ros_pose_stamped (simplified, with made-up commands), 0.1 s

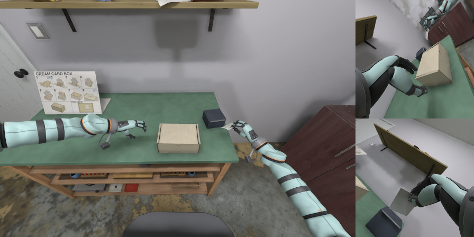R 509 -274 999, 76 42 -49, 43 24 87, 0, tips 13 35 103, 17 43 105, 4 44 104. L 461 193 999, 20 -29 -94, -50 79 -35, 49, tips 12 -9 105, 18 -69 105, 4 -70 105. Base. Head 1 44. Camera 72 3 1488, 71 1 -71, 1 -100 0
right_pose: {position: {x: 0.5091, y: -0.2736, z: 0.9985}, orientation: {x: 0.437, y: 0.745, z: 0.433, w: 0.258}}
right_gripper: {position: 0.0000}
right_thumb: {thumb_x: 0.0125, thumb_y: 0.0345, thumb_z: 0.1034}
right_index: {index_x: 0.0169, index_y: 0.0429, index_z: 0.1049}
right_middle: {middle_x: 0.0037, middle_y: 0.0435, middle_z: 0.1042}
left_pose: {position: {x: 0.4612, y: 0.1928, z: 0.9987}, orientation: {x: -0.273, y: 0.945, z: -0.171, w: 0.054}}
left_gripper: {position: 0.0486}
left_thumb: {thumb_x: 0.0125, thumb_y: -0.0086, thumb_z: 0.1047}
left_index: {index_x: 0.0179, index_y: -0.0694, index_z: 0.1054}
left_middle: {middle_x: 0.0037, middle_y: -0.0701, middle_z: 0.1052}
base: {forward: 0.0000, left: 0.0000, turn_left: 0.000}
head: {pan: 0.012, tilt: 0.765}

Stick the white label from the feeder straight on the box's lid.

right_pose: {position: {x: 0.5207, y: -0.2740, z: 0.9924}, orientation: {x: 0.439, y: 0.746, z: 0.431, w: 0.255}}
right_gripper: {position: 0.0005}
right_thumb: {thumb_x: 0.0129, thumb_y: 0.0400, thumb_z: 0.1015}
right_index: {index_x: 0.0167, index_y: 0.0376, index_z: 0.1028}
right_middle: {middle_x: 0.0033, middle_y: 0.0401, middle_z: 0.1032}
left_pose: {position: {x: 0.4726, y: 0.1922, z: 0.9931}, orientation: {x: -0.274, y: 0.945, z: -0.169, w: 0.049}}
left_gripper: {position: 0.0484}
left_thumb: {thumb_x: 0.0125, thumb_y: -0.0089, thumb_z: 0.1050}
left_index: {index_x: 0.0179, index_y: -0.0696, index_z: 0.1054}
left_middle: {middle_x: 0.0037, middle_y: -0.0698, middle_z: 0.1060}
base: {forward: -0.0008, left: -0.0003, turn_left: 0.001}
